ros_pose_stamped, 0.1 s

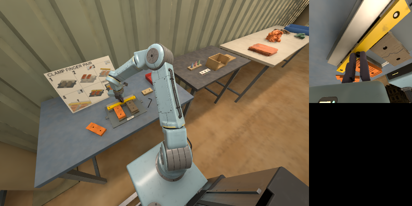R 571 61 66, -1 1 -100, -63 -77 0, 10. Base. Camera 5 142 635, 55 -36 -76, -55 -84 0
pose: {position: {x: 0.5715, y: 0.0615, z: 0.0656}, orientation: {x: -0.942, y: 0.337, z: 0.004, w: 0.002}}
gripper: {position: 0.0104}
base: {forward: 0.0000, left: 0.0000, turn_left: 0.000}

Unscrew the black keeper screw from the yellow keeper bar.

pose: {position: {x: 0.5693, y: 0.0617, z: 0.0646}, orientation: {x: -0.942, y: 0.337, z: 0.004, w: 0.002}}
gripper: {position: 0.0206}
base: {forward: 0.0000, left: -0.0001, turn_left: 0.000}
